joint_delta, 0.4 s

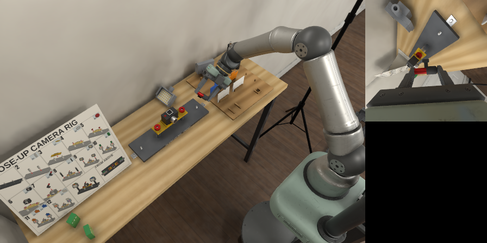R joints 8 40 -1 95 56 63 -1, 605 79 149, 8 72 -69, -66 -48 -58, 57. Torso joints 578. Base. Camera 85 679 1060, 42 -39 -82, -67 -74 1

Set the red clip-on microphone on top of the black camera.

R449545524430580552822489 B500500500
